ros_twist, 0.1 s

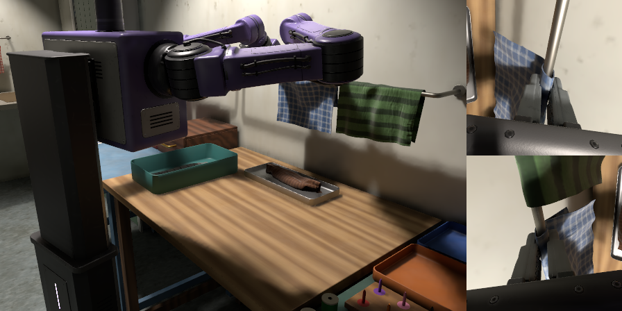R 602 -285 362, 69 -15 -71, -69 15 -71, 15. L 643 -90 362, 69 -14 -71, 69 -15 71, 15. Base. Camera -513 -853 536, 72 61 -32, 65 -76 -1

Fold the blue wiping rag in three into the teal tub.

right_twist: {linear: {x: -0.011, y: 0.002, z: 0.016}, angular: {x: 0.00, y: 0.00, z: 0.00}}
right_gripper: {position: 0.012}
left_twist: {linear: {x: -0.013, y: 0.004, z: 0.013}, angular: {x: 0.00, y: 0.00, z: 0.00}}
left_gripper: {position: 0.012}
cmd_vel: {linear: {x: 0.000, y: 0.000}, angular: {z: 0.00}}
